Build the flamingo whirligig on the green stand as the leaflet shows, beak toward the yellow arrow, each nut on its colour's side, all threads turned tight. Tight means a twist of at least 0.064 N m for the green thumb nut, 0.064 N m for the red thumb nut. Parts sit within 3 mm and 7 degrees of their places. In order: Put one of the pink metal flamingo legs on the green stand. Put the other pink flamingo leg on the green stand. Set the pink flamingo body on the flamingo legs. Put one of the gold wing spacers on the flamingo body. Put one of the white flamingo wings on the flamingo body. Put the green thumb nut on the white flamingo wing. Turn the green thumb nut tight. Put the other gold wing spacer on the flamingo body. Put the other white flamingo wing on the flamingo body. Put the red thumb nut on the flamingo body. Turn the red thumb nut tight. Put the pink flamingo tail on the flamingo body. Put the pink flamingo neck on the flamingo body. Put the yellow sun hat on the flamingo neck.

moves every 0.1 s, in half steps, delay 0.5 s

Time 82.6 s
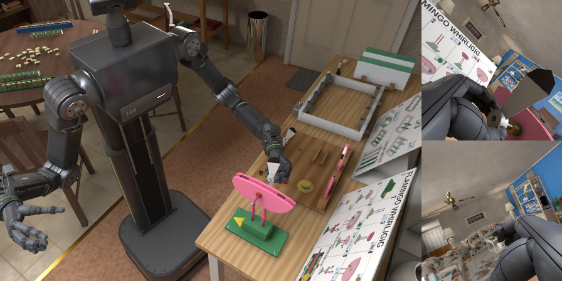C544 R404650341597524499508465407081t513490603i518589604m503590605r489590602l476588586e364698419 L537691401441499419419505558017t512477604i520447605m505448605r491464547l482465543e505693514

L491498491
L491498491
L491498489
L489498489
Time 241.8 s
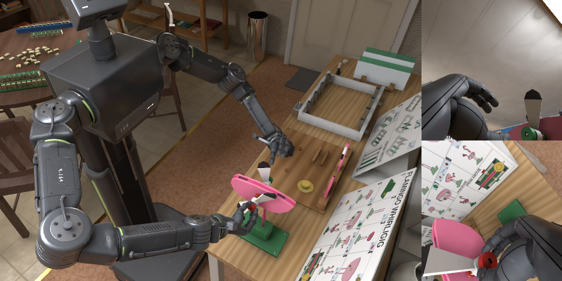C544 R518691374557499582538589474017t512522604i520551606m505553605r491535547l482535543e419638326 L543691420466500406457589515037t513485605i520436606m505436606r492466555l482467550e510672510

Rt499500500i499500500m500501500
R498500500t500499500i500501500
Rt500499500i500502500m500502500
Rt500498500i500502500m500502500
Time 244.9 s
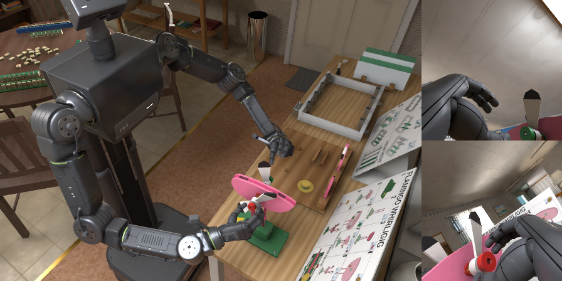C544 R518691374555502584572448454035t513516605i520563605m505563606r491534556l482533550e410698374 L543691420466500406457589515037t513485605i520436606m505436606r492466555l482467550e510672510

hold
Rt500504500i500497500m500496500
Rt500505500i500495500m500494500
Rt500505500m500494500
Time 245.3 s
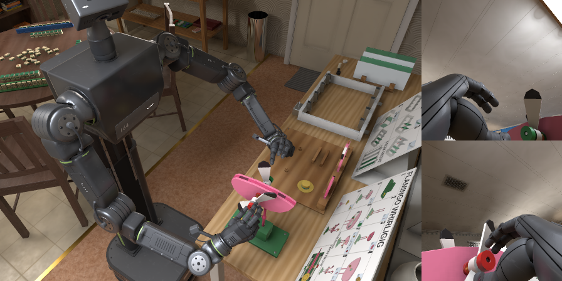C544 R518691374557499582553424463035t513516605i520563605m505563606r491534556l482533550e418697378 L543691420466500406457589515037t513485605i520436606m505436606r492466555l482467550e510672510

R498498500t500505500i500495500m500494499
Rt500504500i500495500m500494499
Rt500504500m500494500
Rt500499500i500495500m499500500
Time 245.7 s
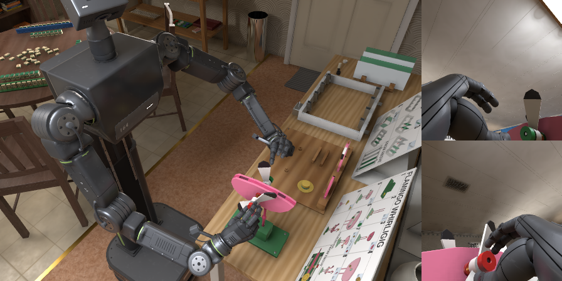C544 R518691374556499583553423463030t513518605i520561605m505560606r491534556l482533550e418697378 L543691420466500406457589515037t513485605i520436606m505436606r492466555l482467550e510672510

Ri500495500m500501500
Ri500497500
Rt500509498i499499499m500495498l500500499
Rt501513497i499498499m500493498r500500497l500500498
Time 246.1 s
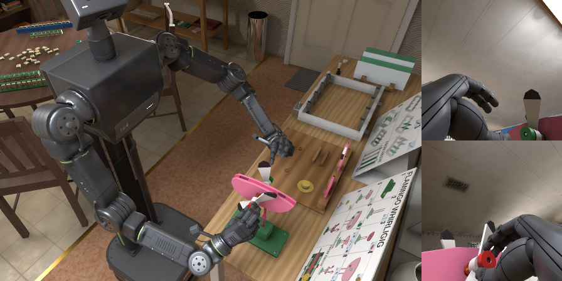C544 R518691374556499583553423463020t513522605i520555605m505554606r491534556l482533550e418697378 L543691420466500406457589515037t513485605i520436606m505436606r492466555l482467550e510672510

Rt500510498i499498499m500495499
Rt501509498i499496499m500495499l501500498
Rt501510498i499495499m500494498r500500498l501501498
Rt501511497i499495498r500500498
Rt501512497m500493497r500500498l500500498
R498500500505498508500r500500498l500500498
R498500500527498540500i499495499r500500498
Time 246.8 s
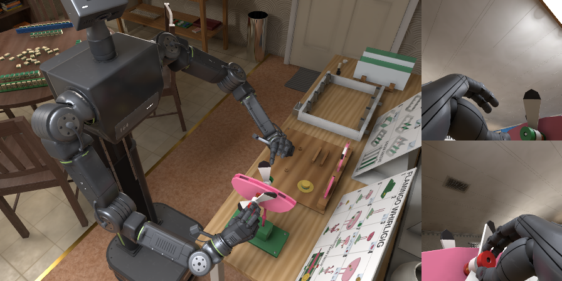C544 R518691374556499583553423463019t513523604i520554605m505554605r492534553l482533549e418697378 L543691420466500406457589515037t513485605i520436606m505436606r492466555l482467550e510672510

R498500500549498575500t501513497r500500498l500500498e424510469
R498498500567500601500i499494499r500501498
R496496502575500609500t501514496i499493498m499493497l500501498
R496496502570502599500t501515496i499492498m499492497e431420329
R496498502562502586500t501515495r500501499
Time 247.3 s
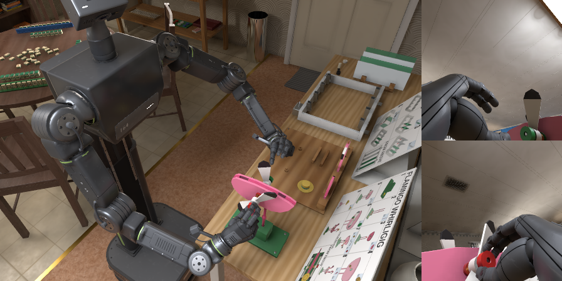C544 R518691374556500583557428461018t513523605i520554605m506553605r492534550l482534545e417698378 L543691420466500406457589515037t513485605i520436606m505436606r492466555l482467550e510672510

R496500502553502578500i499493498
R494502500549502573500
R492504495547502571500
R493506491547502573500
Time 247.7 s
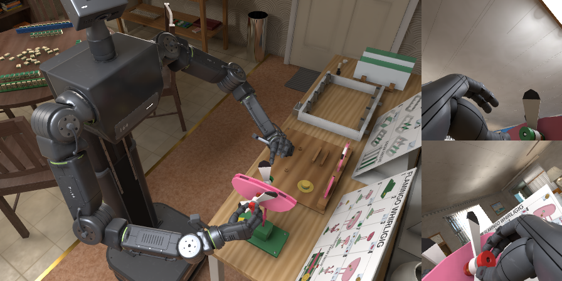C544 R519691374555501584582479447018t513523605i520553605m505553605r492535548l482534543e405697369 L543691421466500406457589515037t513485605i520436606m505436606r492466555l482467550e510672510

R495506492551500580500
R497504492558500594500
R496500494556500590500e565380484
R496498496540500565500
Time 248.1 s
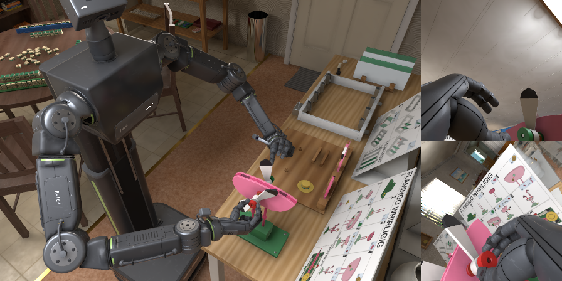C544 R519690375555498584578536449017t512523604i520552605m505553605r492536547l482535543e406668334 L543691420466500406457589515037t513485605i520436606m505436606r492466555l482467550e510672510

hold
hold
hold
R498498504500498502500
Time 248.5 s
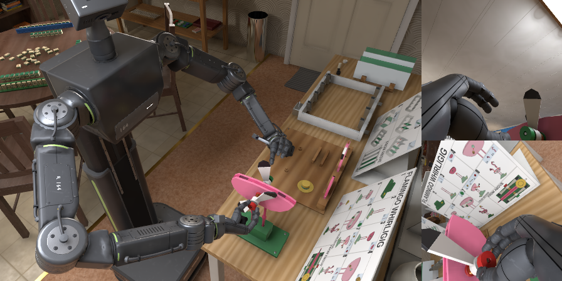C544 R518691374556498583551579467017t512523604i520552605m505553605r492536547l482535543e417642326 L543691420466500406457589515037t513485605i520436606m505436606r492466555l482467550e510672510

hold
hold
hold
Rt501512497i499495498m500494498
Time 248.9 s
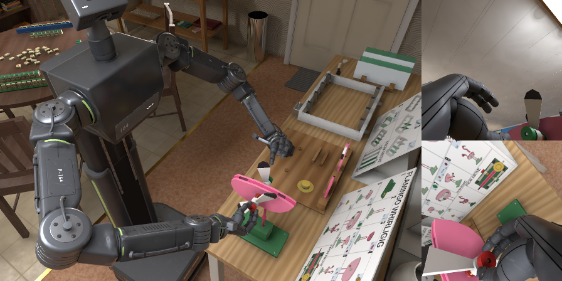C544 R518691374557499582538589475017t512523604i520553605m505553605r492536547l482535543e419638326 L543691420466500406457589515037t513485605i520436606m505436606r492466555l482467550e510672510

R498498500t501505499i500498499m500498499
R500498500t500499500i500501500m500501500
Rt500499500i500501500m500501500
Rt500498500i500502500m500502500
R498500500t500498500i500502500m500502500
Rt500495500i500506500m500506500r500500501l500500501
Rt500494500i500508500m500507500l500500502
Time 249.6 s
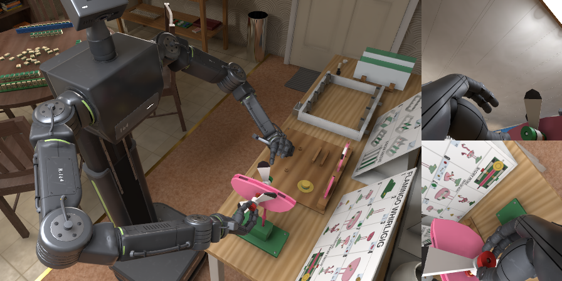C544 R518691374556500583538589475018t513523604i521553605m505554605r492536547l482535543e419638326 L543691420466500406457589515037t513485605i520436606m505436606r492466555l482467550e510672510

Rt500496500i499506500r500498505l500499502
Rr500499504l501498505
Rm501501500l500499503
Rr500500502l500500503
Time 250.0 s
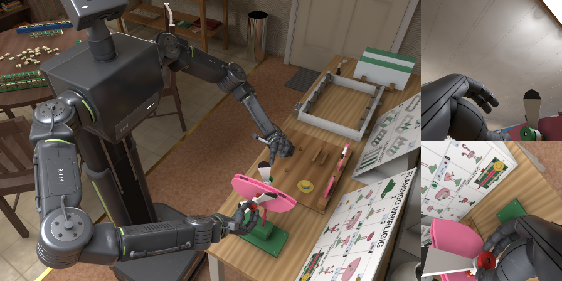C544 R519691374556500583538589475023t512520604i521556605m505556605r492536547l482535543e419638326 L543691420466500406457589515037t513485605i520436606m505436606r492466555l482467550e510672510

R498498502496500496500l500500501
R498498502478500466500r500500502l500500501
R498498502456500433500l500500501
R496496502446500416500r500500502
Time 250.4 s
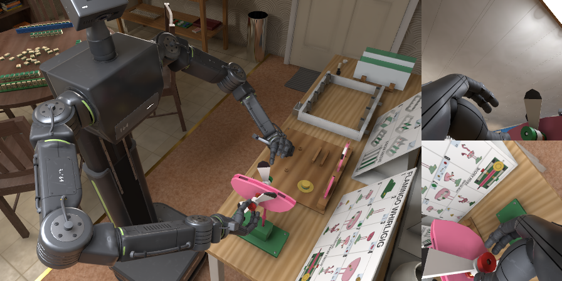C544 R519692374556500583538589475034t512516604i520562605m505562605r492534552l482533547e419638326 L543691420466500406457589515037t513485605i520436606m505436606r492466555l482467550e510672510

R496496502445500418500
R496494502449502424500l501499501
R498496504453502429500e426690593
R496498500453504429500e431704636
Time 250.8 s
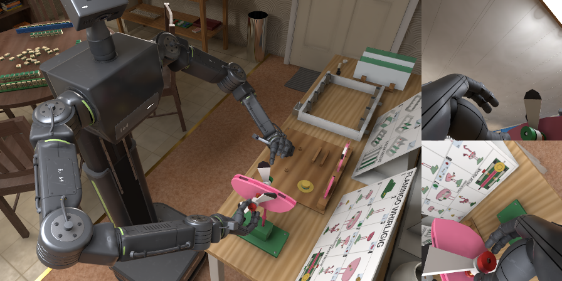C544 R519692374556500583545584470035t512515604i520562605m506563605r492534554l482533548e417642326 L543691420466500406457589515037t513485605i520436606m505436606r492466555l482467550e510672510

R494500494453504429500
R491502489451506425500
R489506487444506412500
R489508491437504398500e556594686
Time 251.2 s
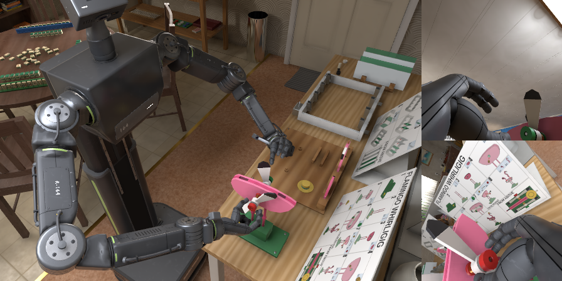C544 R519691375554500584575545452035t512515604i520562605m506563605r492534555l482533550e407664332 L543691420466500406457589515037t513485605i520436606m505436606r492466555l482467550e510672510

R490508495429504387500e589548642
R492504499431504389500e603510585
R494498502451504417500
hold
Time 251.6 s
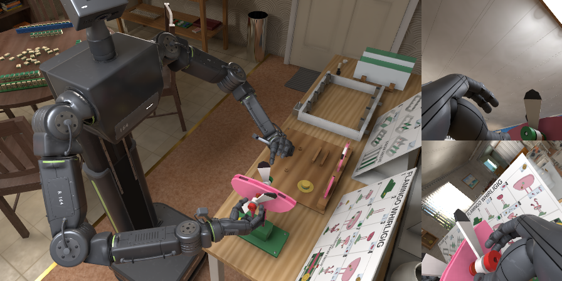C544 R519690375554501584584505446035t512515604i520562605m506563605r492534555l482532550e402687351 L543691420466500406457589515037t513485605i520436606m505436606r492466555l482467550e510671510

hold
R496496502496500494500
hold
hold
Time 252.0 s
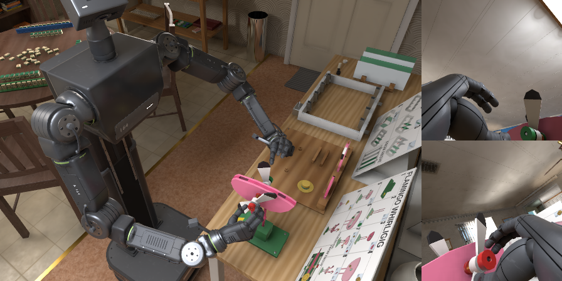C544 R518691374555501583564436458035t512515604i520562605m506563605r492534555l482532550e415698377 L543691420466500406457589515037t513485605i520436606m505436606r492466555l482467550e510672510

Rt500501500m500499500
R498498498t500505500i500495500m500495500
R500498498
Rt500505500m500495500
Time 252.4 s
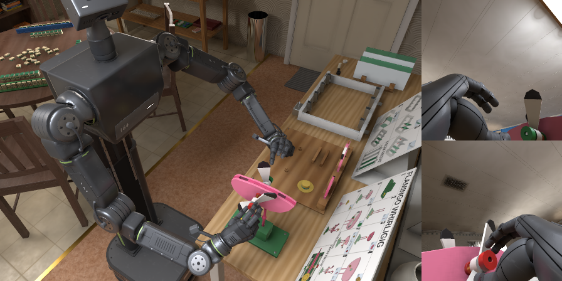C544 R518691374556500583554425463035t512515604i520562605m506563605r492534555l482532550e417697378 L543691420466500406457589515037t513485605i520436606m505436606r492466555l482467550e510672510

Rt500504500i500495500m500495500
Rt500504500m500495500
R498500498504500506500t500504500i500495500m500495500
R498500498524500536500t500499500i500495500m500499500
R498500500547500571500i500495500
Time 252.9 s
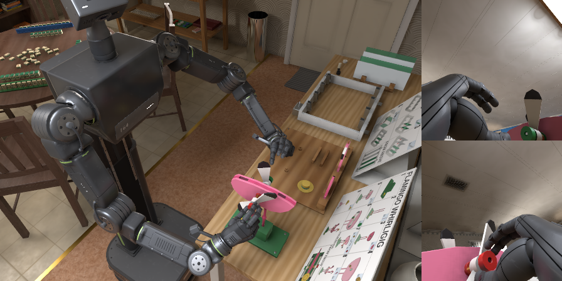C544 R518691374556500583554424463026t512520605i520558605m506558605r492534555l482532550e418697378 L543691420466500406457589515037t513485605i520436606m505436606r492466555l482467550e510672510

R496498502568500599500t500505499i500499500m499497499e403496429
R496496502575500607500t501511498i499497499m499494498r500500499l500501499
R496498502570502599500t502516496i499494498m499492497r500500497l500500498
R496498502562502586500t502516495i499493497m500491496
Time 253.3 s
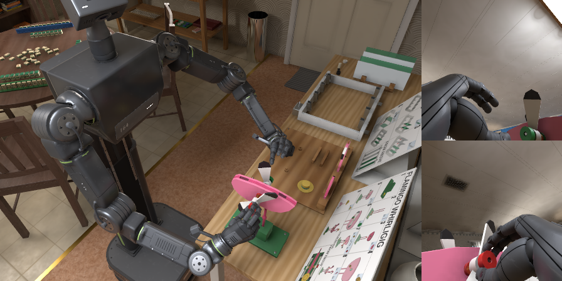C544 R519691374556500583555426462020t512522605i520554605m506554606r492534555l482532550e417698378 L543691420466500406457589515037t513485605i520436606m505436606r492466555l482467550e510672510

R496500502553502578500t502516495i499492497l501500498
R494500502549502571500r500500498l501501498
R492504495547502571500r500500498
R491506491547502571500i499494498r500500498l500500498
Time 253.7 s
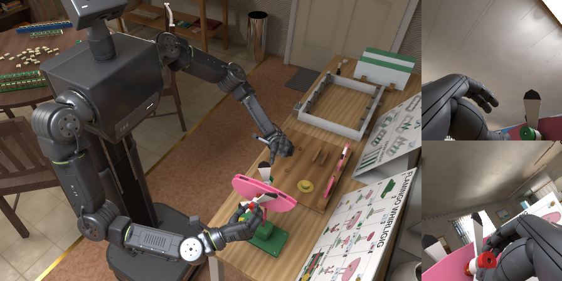C544 R519691374555501584580469448019t512522605i520552606m505554606r492534555l482533550e405697369 L543691421466500406457589515037t513485605i520436606m505436606r492466555l482467550e510672510

R493506489549502577500
R493506491558500592500r500500498l500500498
R494502494558500592500
R496500498541498569500
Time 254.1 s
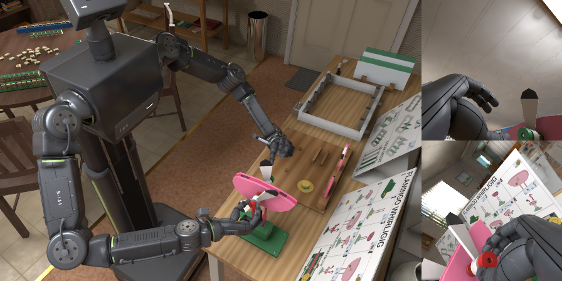C544 R519690375555499584581524447017t512523604i520551605m505553605r492534552l483533547e403677340 L543691420466500406457589515037t513485605i520436606m505436606r492466555l482467550e510672510

R498498500522498538500t501516495r500501498l500501499
hold
hold
hold
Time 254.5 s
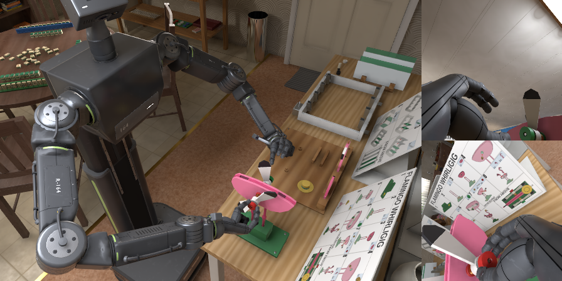C544 R519691374556498583557573463017t512523604i520551605m505553605r492534550l482533545e416643326 L543691420466500406457589515037t513485605i520436606m505436606r492466555l482467550e510672510

Rr499501499l500501499
hold
R498500504
hold
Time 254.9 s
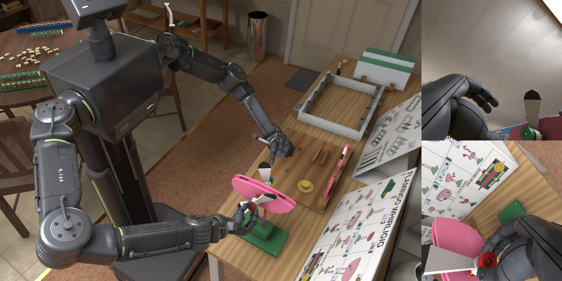C544 R518691374556499583539589474017t512523604i520551605m505553605r492535548l482534544e419638326 L543691420466500406457589515037t513485605i520436606m505436606r492466555l482467550e510672510

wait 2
R498500502t502514496i499495498m500492497
Rt501506499i499498499m500497499
Rt500499500i500501500m500501500
R498500500496500494500i500501500
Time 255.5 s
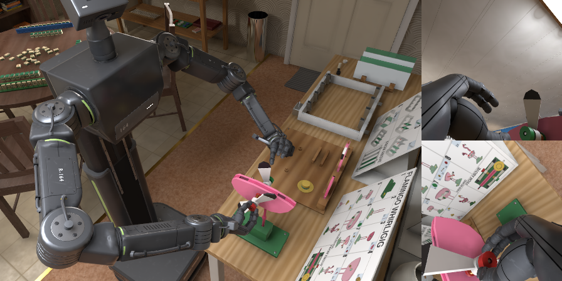C544 R518691374556500583538589474017t512523604i520551605m506553605r491536547l482535543e419638326 L543691420466500406457589515037t513485605i520436606m505436606r492466555l482467550e510672510

R498500500476500464500t500499500i500502500m500502500
R498498502455500431500t500498500i500502500m500502500
R498496502444500416500t500496500i500505500m500505500
R496496504445502418500t500493499i500509500m500507500r500498502l500499501
R498494504451502425500r500498505l501498504
R498496504453502429500t500498500r500499504l500499503e423696599
R496498498453504429500t500501500r500500503l500499505e430708642
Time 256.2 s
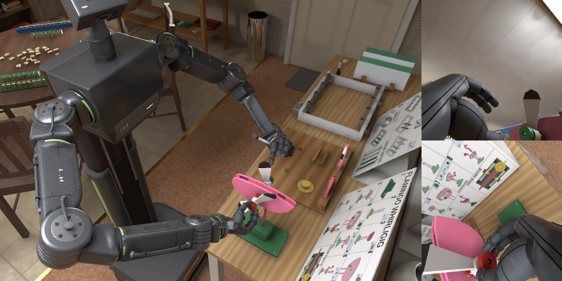C544 R519692374556499583542586472021t512521605i520553605m506555605r491536547l482535543e419639326 L543691420466500406457589515037t513485605i520436606m505436606r492466555l482467550e510672510

R493502489453506429500r500500502
R491502487451506425500l501499503
R489506487442506410500r500500502e522632708
R489506491433504395500e560586682
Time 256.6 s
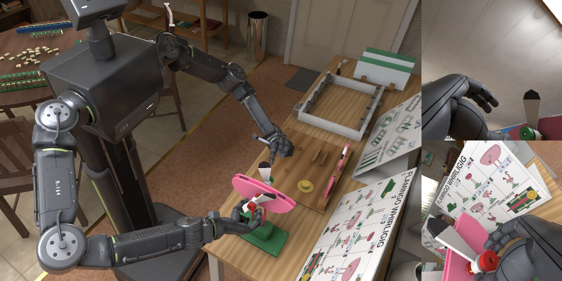C544 R519691376554499584576544452035t512514604i520562605m506562605r491534550l482534545e407666333 L543691420466500406457589515037t513485605i520436606m505436606r492466555l482467550e510672510

R490506495428504383500r500500502l500500501e593542639
R492502499429504387500r500500502e607506581
R494498502449504416500
hold
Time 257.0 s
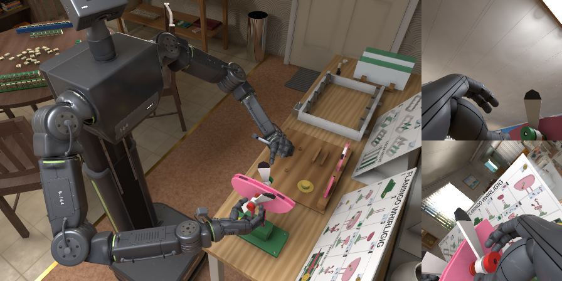C544 R519690375554501584584498446035t512515604i520562605m506563605r491534553l482533549e402693360 L543691420466500406457589515037t513485605i520436606m505436606r492466555l482467550e510672510

R496496502489502479500
hold
hold
hold
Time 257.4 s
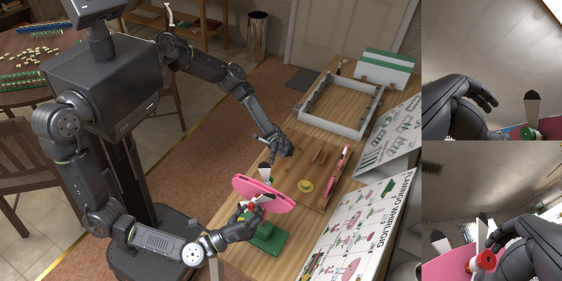C544 R518692374555501583563433459035t512516604i520562605m506563605r492534555l482533550e416698377 L543691420466500406457589515037t513485605i520436606m505436606r492466555l482467550e510672510

hold
hold
hold
R496498498
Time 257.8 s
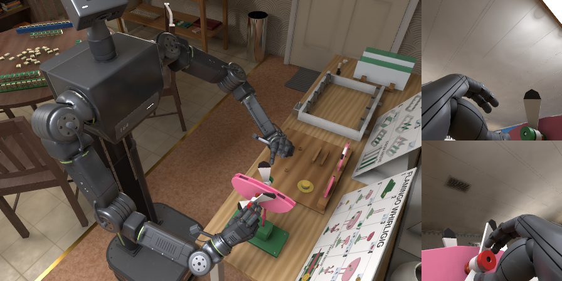C544 R518691374557500582552422464035t512516604i520562605m506563605r492534555l482533550e418697378 L543691420466500406457589515037t513485605i520436606m505436606r492466555l482467550e510672510

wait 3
Rm500499500
Rt500504501i500496501m500495500
hold
Rt500505500i500496500m500495500
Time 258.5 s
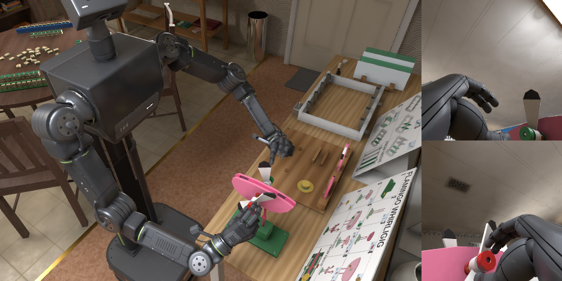C544 R518691374556500583552422464035t512516604i520562605m506563605r491534555l482533550e418697378 L543691420466500406457589515037t513485605i520436606m505436606r492466555l482467550e510672510

Rt500506500i500494500m500495500
Rt500506500i500494500m500495500
Rt500505500i500495500m500495500
Rt500500499i500494500m500499500
Rt501506498i499497499m499498499
Rt501513496i499495498m499495497r500500498l500500498
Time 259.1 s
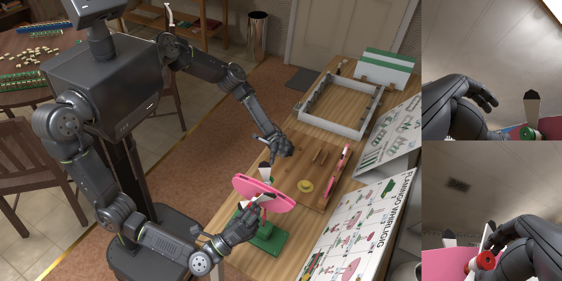C544 R518691374556500583552422464026t513520605i520558605m506557605r491534555l482533550e418697378 L543691420466500406457589515037t513485605i520436606m505436606r492466555l482467550e510672510

Rt502519495i498494497m499493497l501500498
Rt501515496m500495498r500500497
Rm500495498l501501498
Ri499492498r500500498l501500498
Rm500494498r500500498l500500498
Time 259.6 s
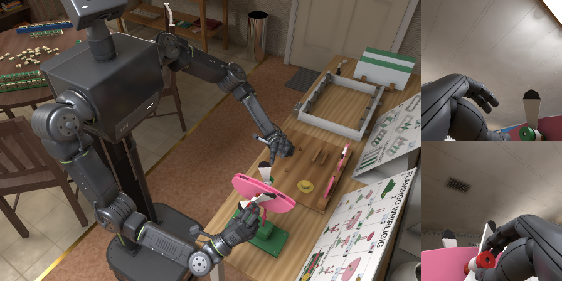C544 R518691374556500583552422464020t512521605i521553606m506554606r491534555l482533550e418697378 L543691420466500406457589515037t513485605i520436606m505436606r492466555l482467550e510672510

R496498500516498523500
R498498500540498559500t502514496r500500498l500500498
R498498500562498590500r500500498e409506454
R498496500573500609500t503515495m500493497r500500498l500501498
R496496502573502605500r500501498
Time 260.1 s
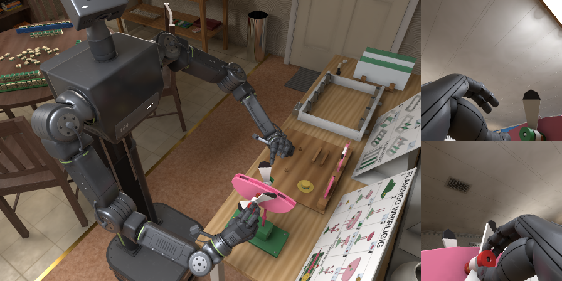C544 R518691374556500583552422464017t512524604i520554605m505553605r492534552l483533547e418697378 L543691420466500406457589515037t513485605i520436606m505436606r492466555l482467550e510672510

R496498502564504592500
R496498502557504580500
R496500500551502574500
R494500496547500569500
